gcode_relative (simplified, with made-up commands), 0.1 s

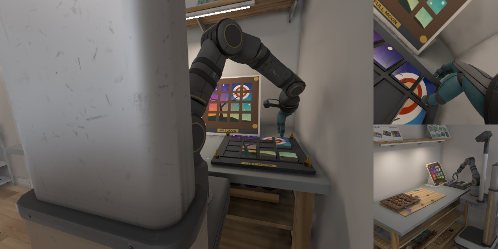R 498 -263 52, -5 1 -100, 100 -2 -5, 52, tips 13 7 104, 18 72 105, 3 72 105. Base. Camera -322 -172 273, 91 36 -22, 35 -93 -6

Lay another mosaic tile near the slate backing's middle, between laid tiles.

G91 G1 X-3.6 Y17.8 Z6.8 A-0.2 B0.0 C4.5 S52.8
